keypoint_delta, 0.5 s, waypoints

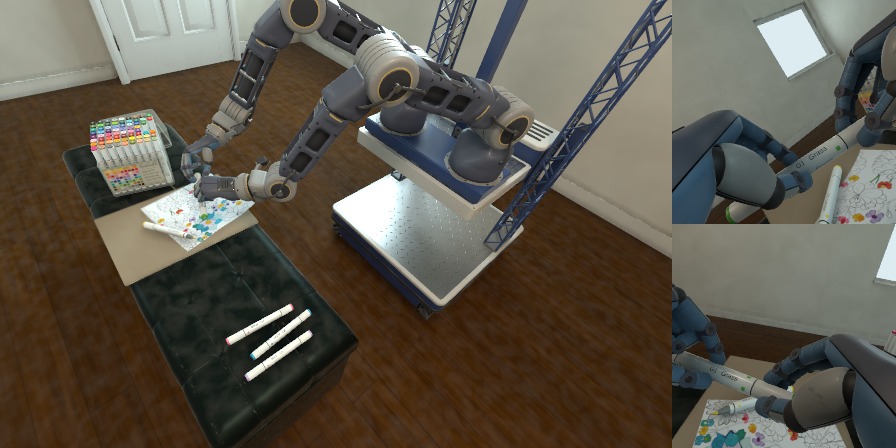R -304 588 657, 7 71 -70, -90 -26 -35, 9, tips 14 28 105, 21 49 105, 9 50 106, -8 36 47. L -275 586 591, -62 76 19, 77 55 31, 3, tips 15 -28 104, 13 -50 105, 6 -38 53, -9 -36 47. Camera 717, 7 74 67, 99 -10 0

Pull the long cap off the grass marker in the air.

R496500510491498498508503504t502529487i496485494m496484492r500499500 L501500497496497497503502499t502473487i505526487r500500500
